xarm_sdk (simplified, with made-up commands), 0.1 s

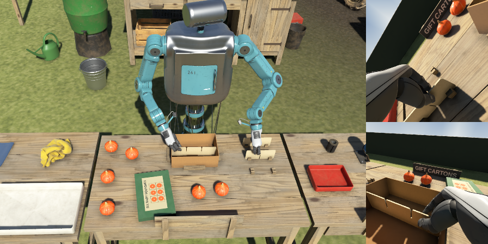R 374 -112 70, 0 57 -82, 100 0 0, 4, tips 15 33 124, 16 61 126, 7 44 75. L 406 317 62, 1 17 -98, -100 1 -1, 0, tips 15 -38 125, 21 -53 125, 4 -53 126. Base. Camera 1632 -174 1468, -72 4 -69, 4 100 2
right.set_servo_cartesian([373.9, -111.5, 70.2, 180.0, -35.0, 90.3])
right.set_gripper_position(34)
right.move_thumb(15.1, 33.3, 124.4)
right.move_index(15.9, 60.5, 125.7)
right.move_middle(6.5, 43.6, 74.6)
left.set_servo_cartesian([405.5, 317.3, 62.3, -179.5, 10.1, -90.5])
left.set_gripper_position(0)
left.move_thumb(15.1, -38.4, 124.6)
left.move_index(21.0, -53.3, 125.4)
left.move_middle(3.6, -52.8, 125.6)
base.move(0.0, 0.0, 0.0)

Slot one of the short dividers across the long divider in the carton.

right.set_gripper_position(36)
right.move_thumb(15.1, 33.1, 124.5)
right.move_index(15.2, 61.2, 124.9)
right.move_middle(6.5, 43.6, 74.7)
left.move_thumb(16.1, -50.8, 120.6)
left.move_index(21.0, -48.1, 122.6)
left.move_middle(4.3, -48.4, 123.6)
base.move(-0.2, -0.2, 0.0)
